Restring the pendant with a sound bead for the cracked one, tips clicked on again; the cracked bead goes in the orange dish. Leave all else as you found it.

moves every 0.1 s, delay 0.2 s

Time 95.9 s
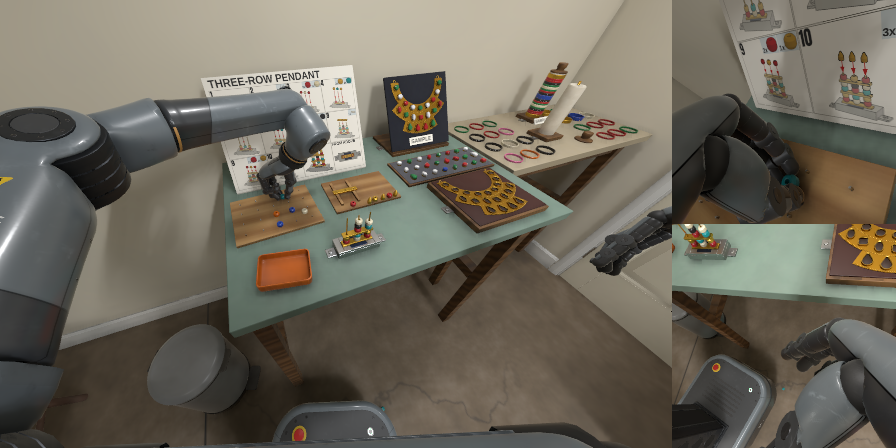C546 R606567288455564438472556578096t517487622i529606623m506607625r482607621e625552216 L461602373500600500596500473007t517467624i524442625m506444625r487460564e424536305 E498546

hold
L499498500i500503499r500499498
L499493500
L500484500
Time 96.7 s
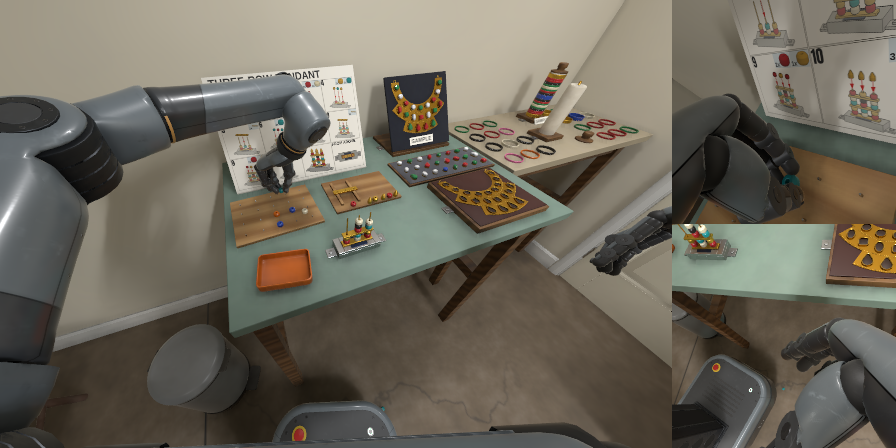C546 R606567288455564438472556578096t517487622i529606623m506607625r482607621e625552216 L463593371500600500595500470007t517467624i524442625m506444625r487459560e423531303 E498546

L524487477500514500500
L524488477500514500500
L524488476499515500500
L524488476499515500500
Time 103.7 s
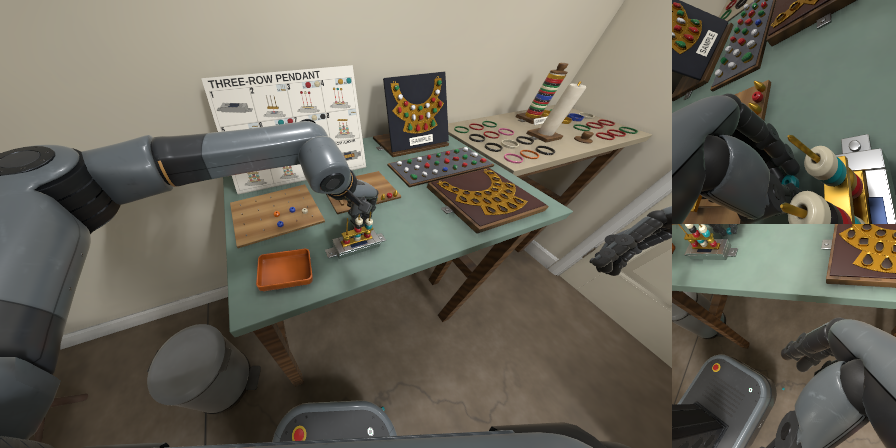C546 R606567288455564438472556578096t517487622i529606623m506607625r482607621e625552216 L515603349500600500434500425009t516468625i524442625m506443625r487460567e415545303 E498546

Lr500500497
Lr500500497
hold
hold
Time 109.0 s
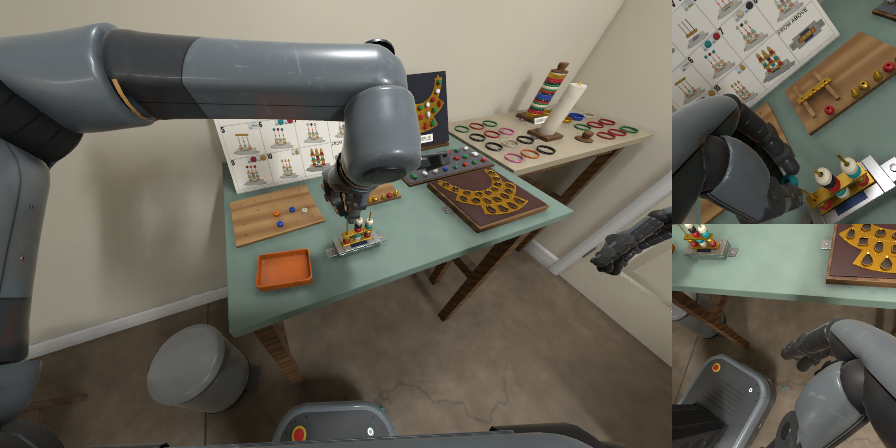C546 R606567288455564438472556578096t517487622i529606623m506607625r482607621e625552216 L506579329500600500535500406008t516467624i524442625m506443625r487459561e426519300 E498546

L500520500
L500518500
L500514500t501495499i500502500
L500508500t500498500i500501500m500501500
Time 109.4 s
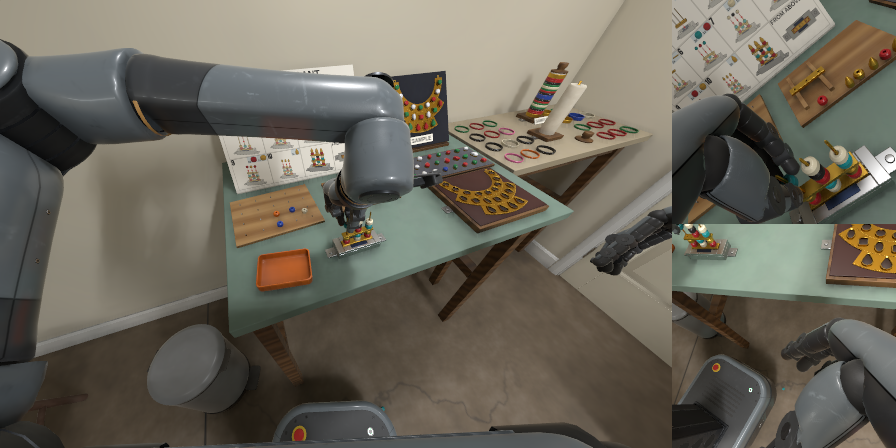C546 R606567288455564438472556578096t517487622i529606623m506607625r482607621e625552216 L506587329500600500535500406008t516467624i524442625m506443625r487459561e427522302 E498546

Lt500501500i500499500m500499500
Lt500501500m500498500
Lt500502500i500498500m500498500
Lt500502500i500497500m500497500
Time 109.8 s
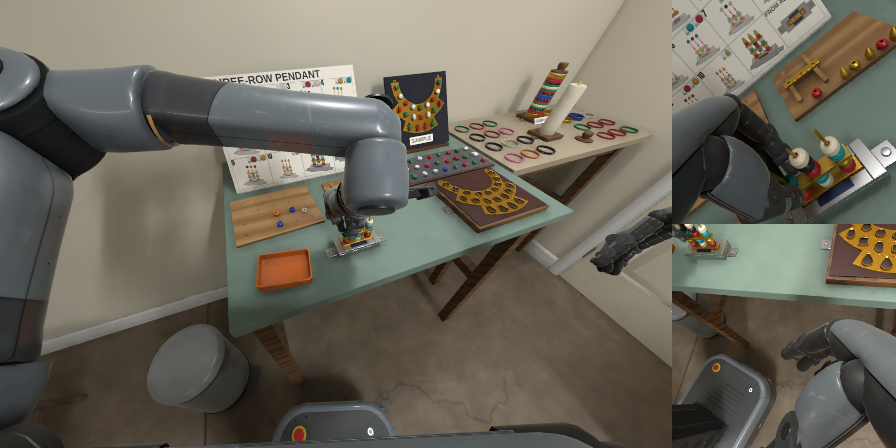C546 R606567288455564438472556578096t517487622i529606623m506607625r482607621e625552216 L506590329500600500535500406010t516468624i525441625m506442625r487459561e427523302 E498546

Lt500505500i501494500m500493500r500500501
Li501493499m500492499r500501503
Lt501503499i500495500m500494499r500501504
Lr500501504
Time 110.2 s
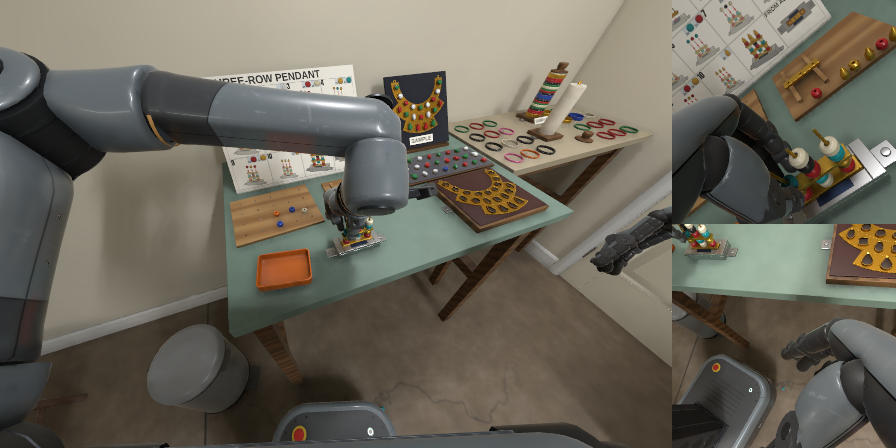C546 R606567288455564438472556578096t517487622i529606623m506607625r482607621e625552216 L506590329500600500535500406018t516471624i525437625m506437625r487459561e427523302 E498546

Lr500500503
hold
Lm500501500
hold
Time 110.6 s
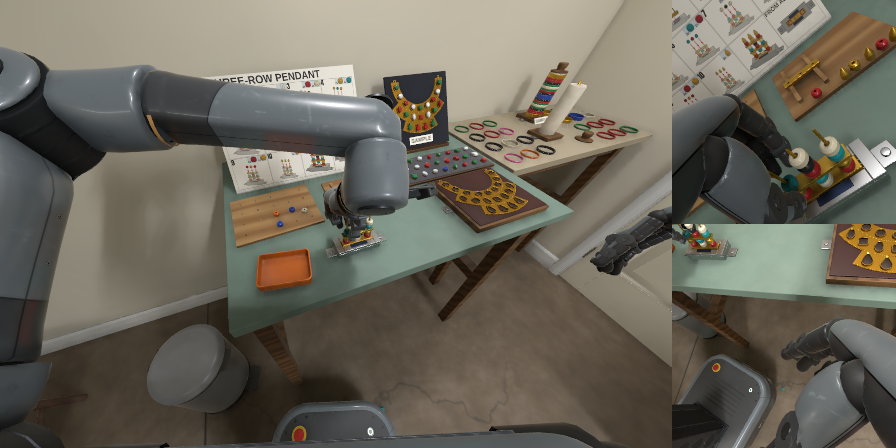C546 R606567288455564438472556578096t517487622i529606623m506607625r482607621e625552216 L506590329500600500535500406023t517473623i525433625m506433624r487460566e427523302 E498546

hold
L499489499
L499477499
L500468500
L502467500501500501500
L512478503505500502500
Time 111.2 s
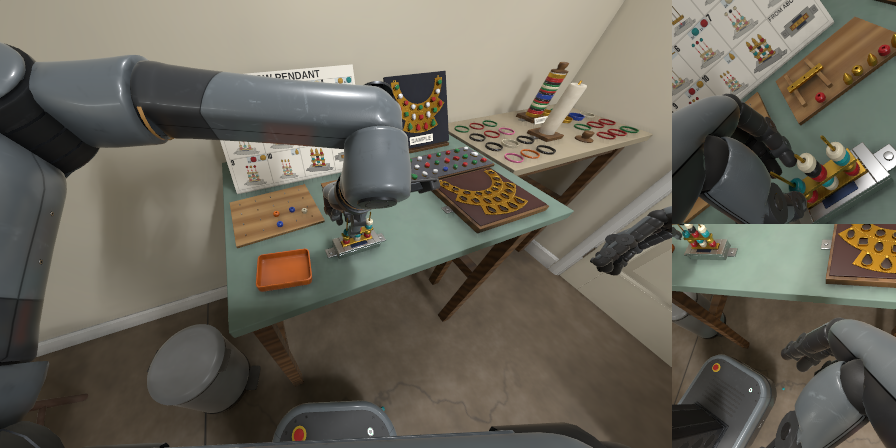C546 R606567288455564438472556578096t517487622i529606623m506607625r482607621e625552216 L505583329500600500535500406023t517473623i525433625m506434624r487460566e426520300 E498546

L521491505509500503500
L517509504507500503500
L507521502
L500523501501500500500
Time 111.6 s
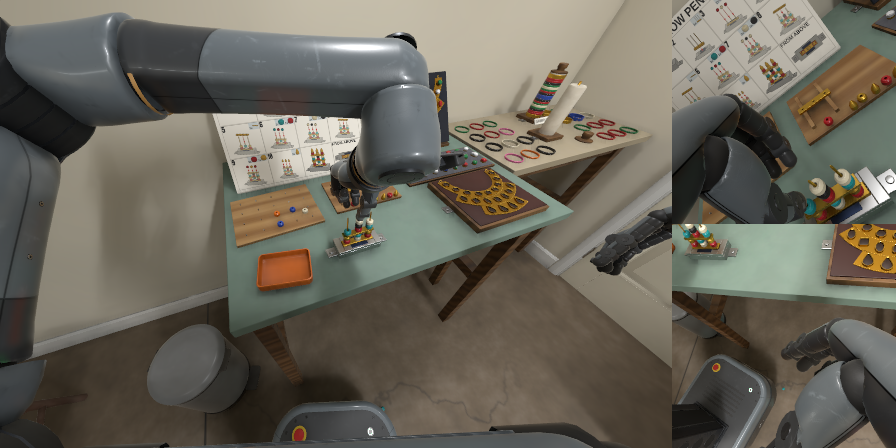C546 R606567288455564438472556578096t517487622i529606623m506607625r482607621e625552216 L511576331497600509535509407023t517473623i525433625m506434624r487460566e434517301 E498546

L498517500
L500509499
hold
hold
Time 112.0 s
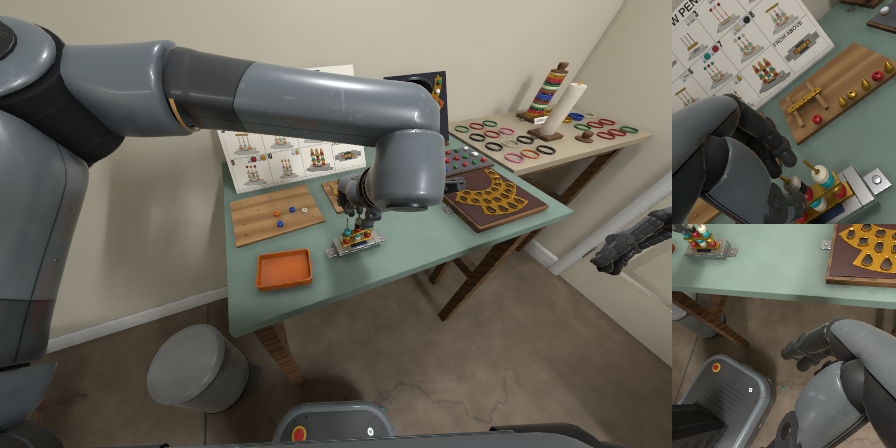C546 R606566288455564438472556578096t517487622i529606623m506607625r482607621e626552216 L512584331496599510535511407023t517473623i525433625m506434624r487460566e435519302 E498546

Lt500498500i500503500m500502500
Lt500496500i499505500m500505500
Li499506500
L500500500t500497500i499506500m500505500
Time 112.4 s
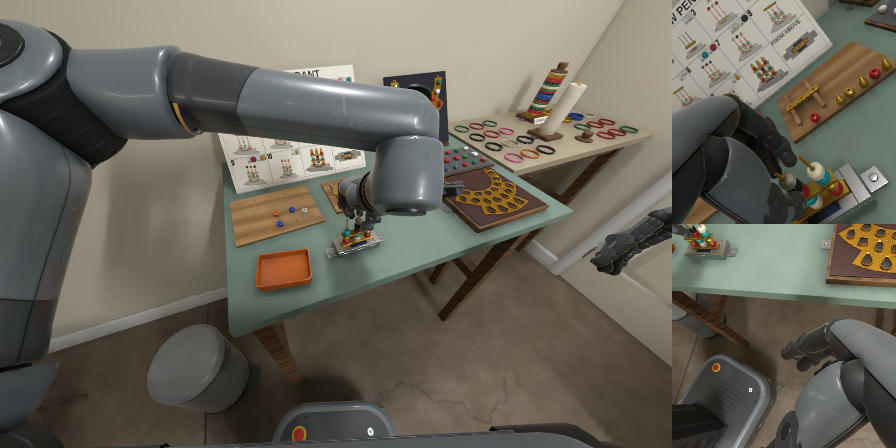C546 R606567288455564438472556578096t517487622i529606623m506607625r482607621e625552216 L512585331496599510535511407021t517472623i525435625m506435624r487460566e435519302 E498546

Lt500497500i499506500m500505500
Lt500497500i499506499m500505500
Lt500497501i499506500m500505500
Lt500497501i500501500m500499500
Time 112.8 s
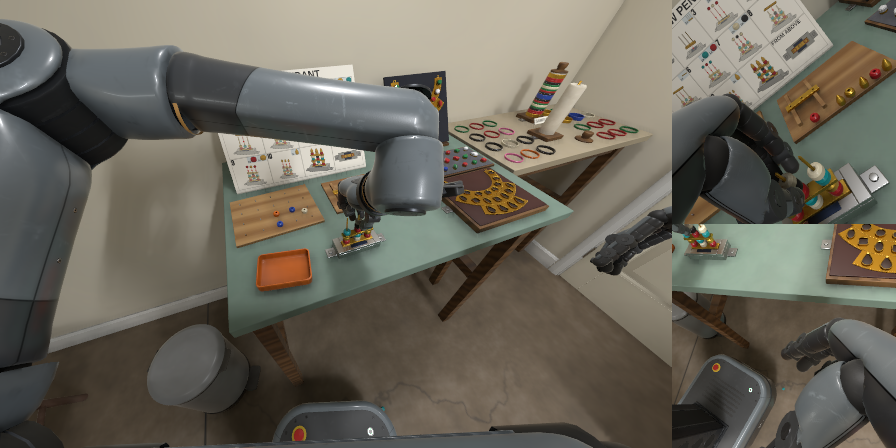C546 R606567288455564438472556578096t517487622i529606623m506607625r482607621e625552216 L512585331496599510535511407011t517468623i525441625m506441625r487460566e435519302 E498546

Lt500498499i500503499m500501499
Lt500494498i500504498m500503498r500500497
Li500505498m500505498
Lt501493498i499506498m500506498r500500497
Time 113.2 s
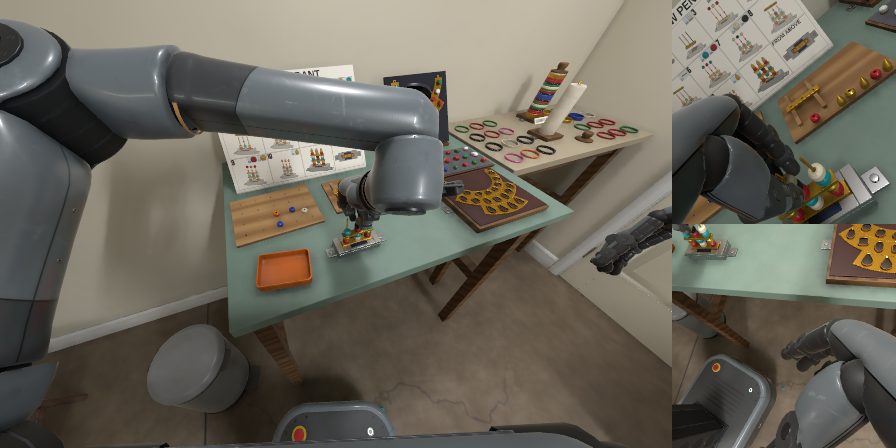C546 R606567288455564438472556578096t517487622i529606623m506607625r482607621e625552216 L512585331496599510535511407009t517467624i524443625m506441625r487460566e435519302 E498546

Lr500500497
Lr500500497
hold
L500499499r500500497
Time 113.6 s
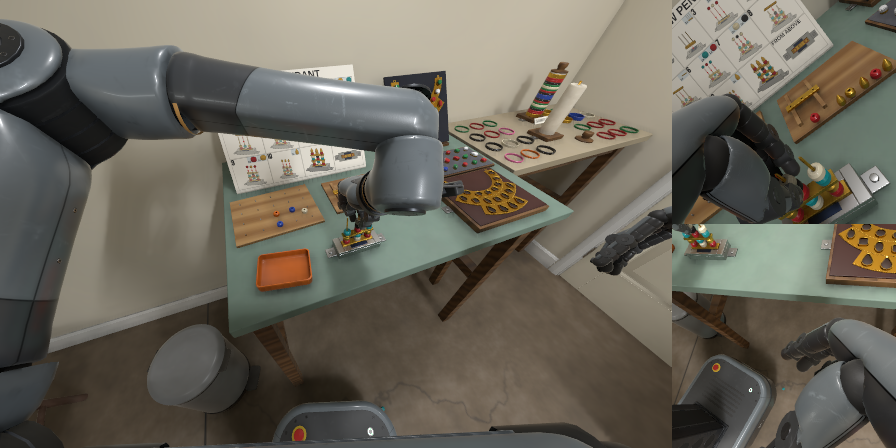C546 R606567288455564438472556578096t517487622i529606623m506607625r482607621e625552216 L512585331496599510535511407007t517466623i524443625m506443625r487460562e435519302 E498546

L500493499
L500487500
L500482500r500499499
L499480499t501495499i500505499m500503499
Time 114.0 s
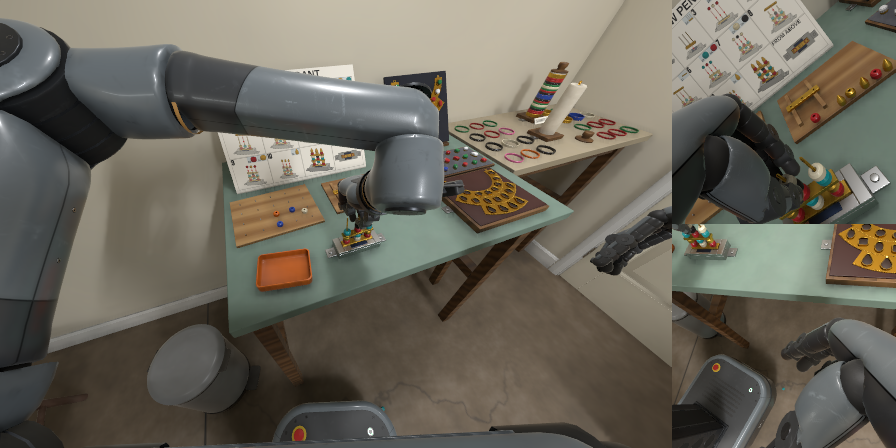C546 R606567288455564438472556578096t517487622i529606623m506607625r482607621e625552215 L512583331496599510535510407007t517466623i524443625m506443625r487460559e435518301 E498546

L494483497
L489488496i500504499r500499501
L486498495
L486505495
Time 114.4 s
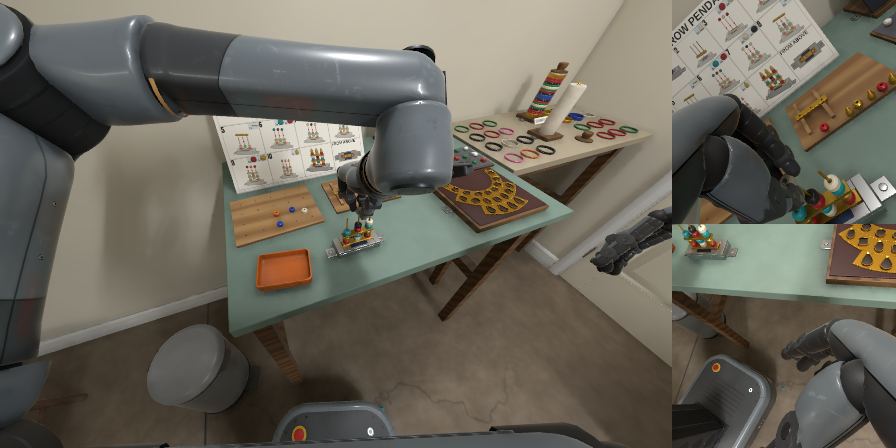C546 R606567288455564438472556578096t517487622i529606623m506607625r482607621e625552216 L510576331496599510535511407007t517467624i524444625m506443625r487459558e432516300 E498546

L491506497
L497502499
hold
hold
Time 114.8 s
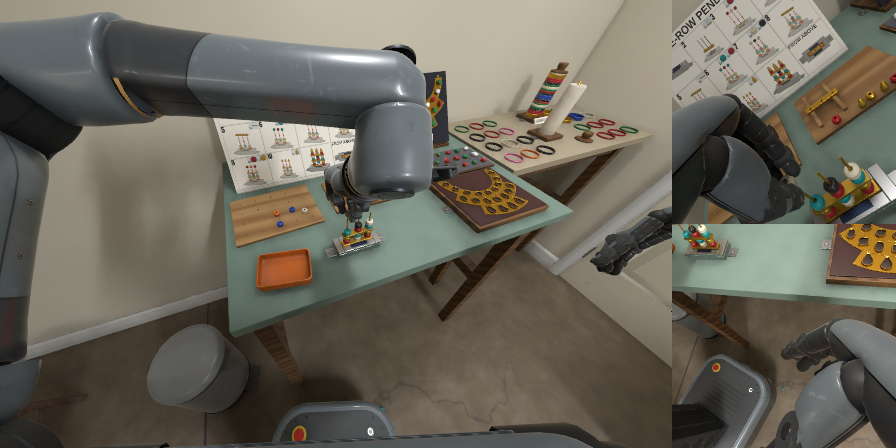C546 R606566288455564438472556578096t517487622i529606623m506607625r482607621e626552216 L506577329497599510535511407007t517467624i524444625m506443625r487458559e428516299 E498546

L500502501
L500504501
L500505501
L500507501
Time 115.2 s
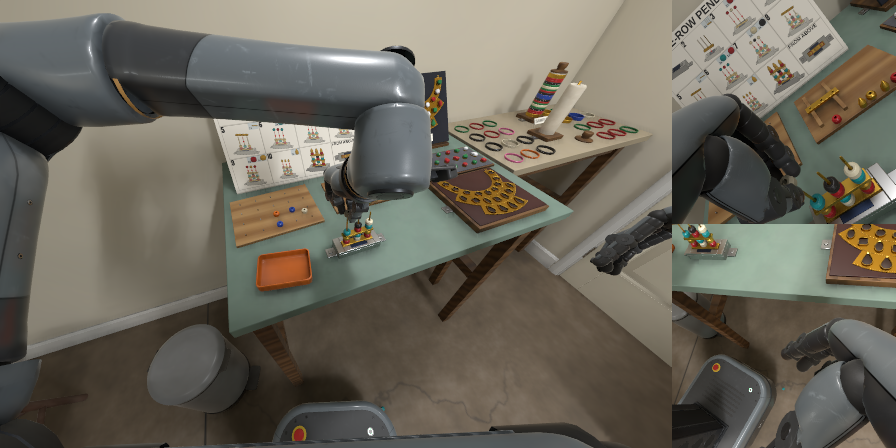C546 R606567288455564438472556578096t517487622i529606623m506607625r482607621e625552216 L506577329496599510535511407007t517467624i524444625m506443625r487458559e428516299 E498546

L500513500
L499518500e503502502
L500519500e503504503
L500517499t500495499i500503499m500501500
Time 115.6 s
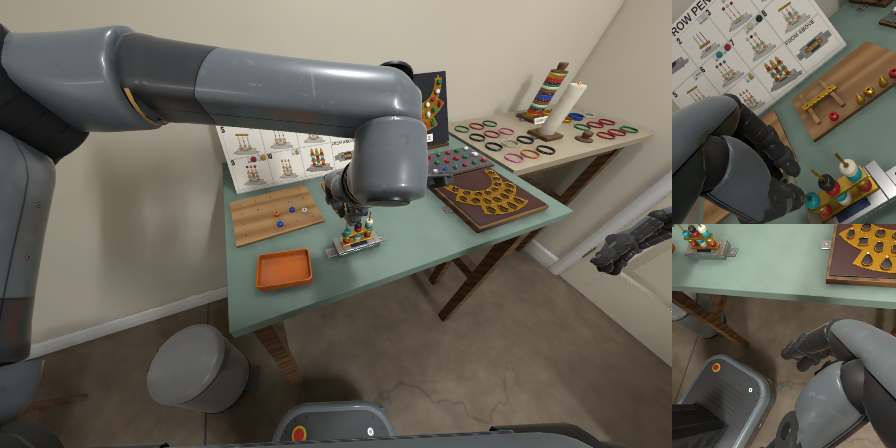C546 R606567288455564438472556578096t517487622i529606623m506607625r482607621e625552216 L506582330496599510535510407007t517467624i524444625m506443625r487458559e429518300 E498546

L500511499t500498500i500501500
Lt500501500i500499500m500499500
Li500499500
Lt500502500i500498500m500498500
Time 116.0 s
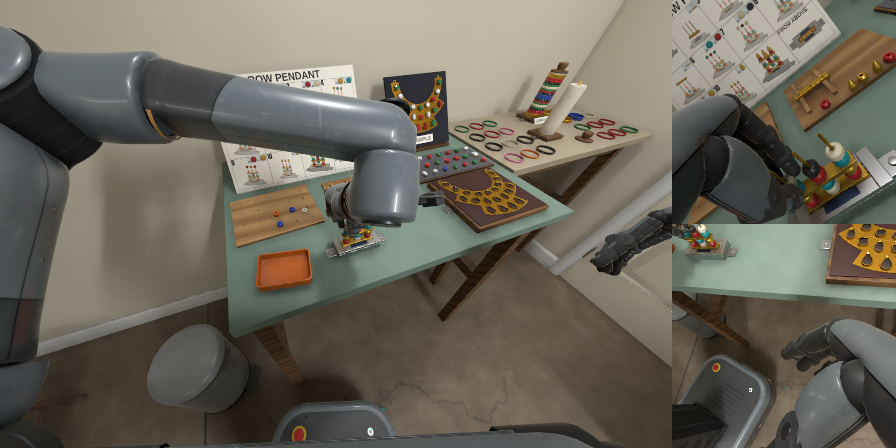C546 R606567288455564438472556578096t517487622i529606623m506607625r482607621e625552216 L506588329496599510535511407008t517468624i524443625m506443625r487458559e430519301 E498546

Lt500503500i500498500m500497500
Lt500506500i501493500m500493500r500500501
Li501490499m500492499r500501504
Lt500502499i501492499r500501505
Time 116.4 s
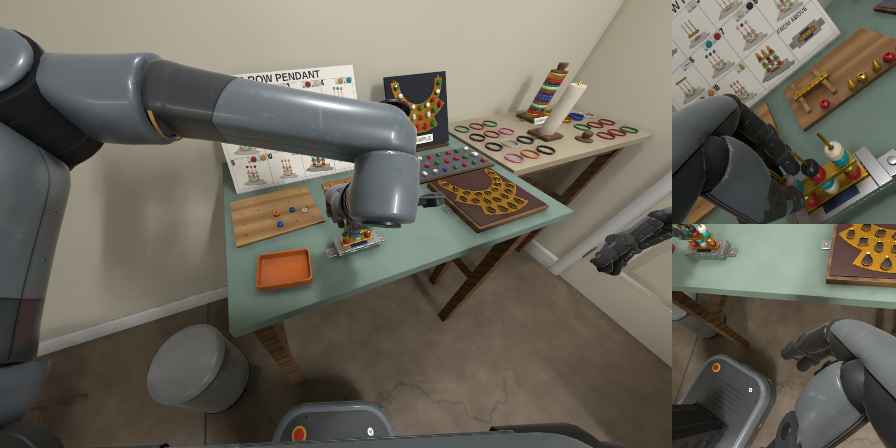C546 R606567288455564438472556578096t517487622i529606623m506607625r482607621e625552216 L506588329496599510535511407013t517470624i525441625m506440625r487458559e430519301 E498546

Li500496500m500497500r500501505
Lt500499500r500501504
hold
hold
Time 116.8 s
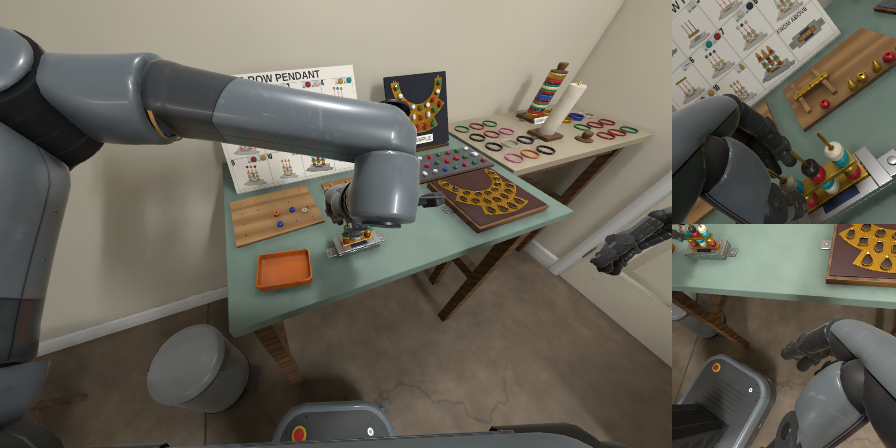C546 R606567288455564438472556578096t517487622i529606623m506607625r482607621e625552216 L506588329496599510535511407024t517473623i525433625m506433624r487459565e430520301 E498546

hold
L500489500i500501500m500501500
L500477500
L499470502
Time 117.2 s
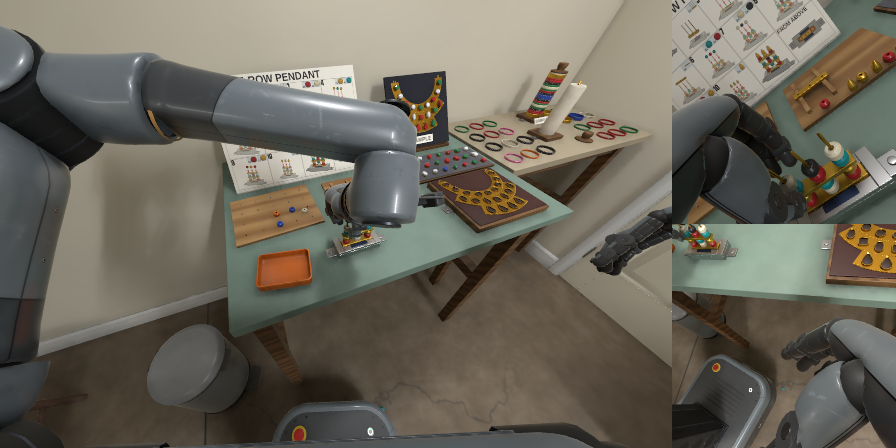C546 R606567288455564438472556578096t517487622i529606623m506607625r482607621e625552216 L506586329496599510535511407024t517473624i525433625m506433625r487460566e430519301 E498546

L499470507
L500481524499501500500
L501495541498502500500
L501508550
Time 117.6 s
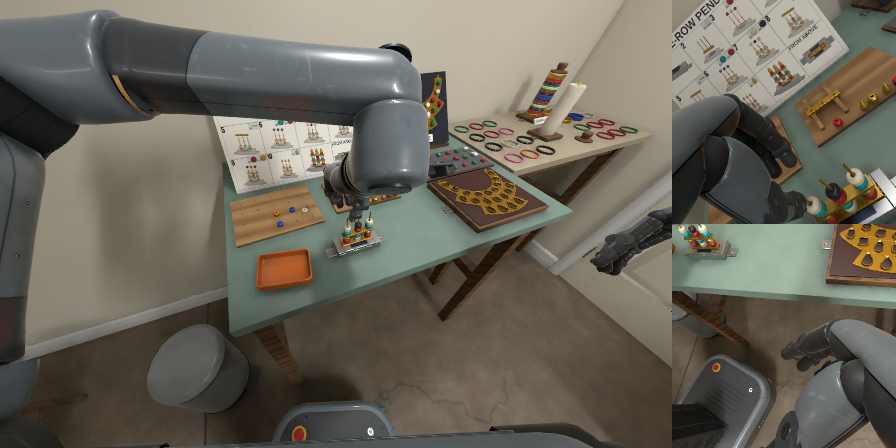C546 R606567288455564438472556578096t517487622i529606623m506607625r482607621e625552216 L506575334497599510534510407023t517473624i525434625m506434625r487460566e428516299 E498546

L501515552499502499500
L501519551499502499500
L500521551499502499500
L500522551
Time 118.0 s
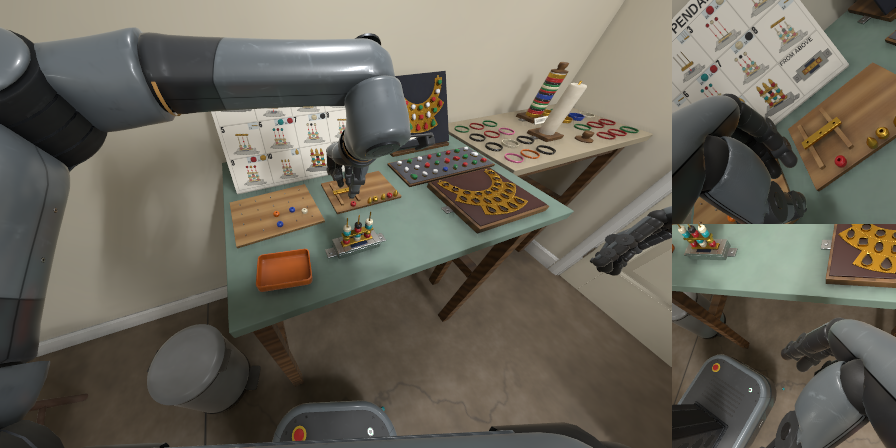C546 R606567288455564438472556578096t517487622i529606623m506607625r482607621e625552216 L506580356497600506532507406023t517473624i525434625m506434625r487460566e430522302 E498546

L500522548500502499500
L501520537500502499500
L501517524
L500510511
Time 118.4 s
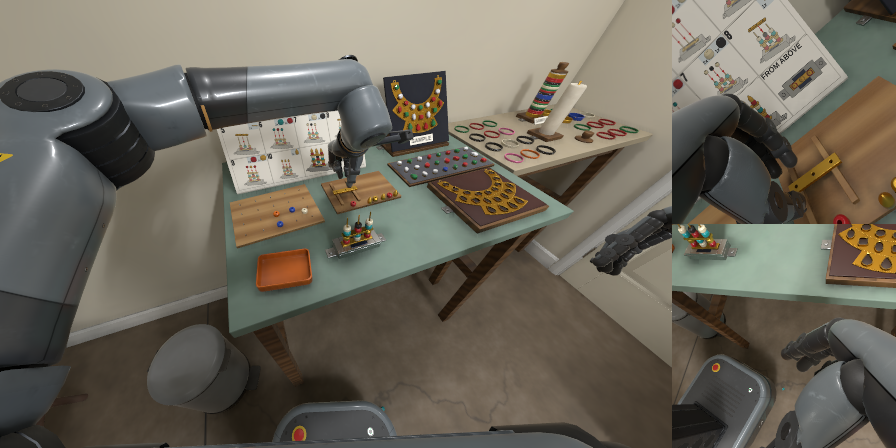C546 R606567288455564438472556578096t517487622i529606623m506607625r482607621e625552215 L506590376498600504530505405023t517473624i525434625m506434625r487460566e436530306 E498546

hold
hold
L500500500500500500500
hold
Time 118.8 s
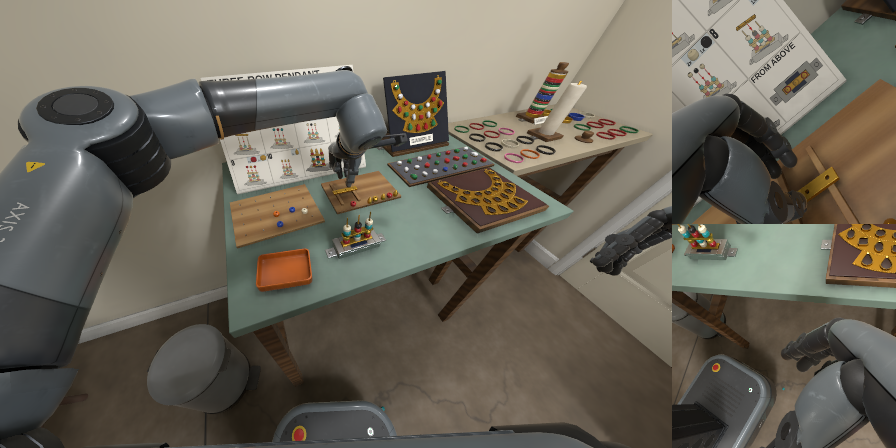C546 R606567288455564438472556578096t517487622i529606623m506607625r482607621e625552216 L506591378498600505530505405023t517473624i525434625m506434625r487460566e437532307 E498546

hold
L500507500
L499515500
L499519501
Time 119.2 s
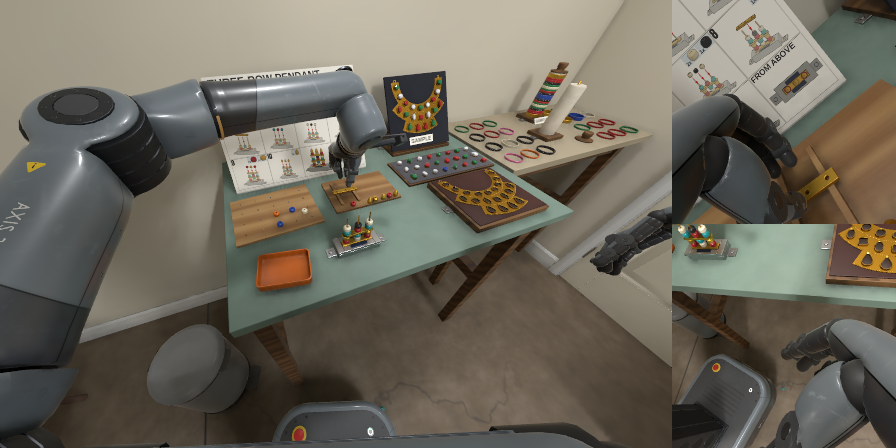C546 R606567288455564438472556578096t517487622i529606623m506607625r482607621e625552216 L506592378498600505530505405023t517473624i525434625m506434625r487460566e437532307 E498546

L499518501
L499515501
L499511500
L500506500
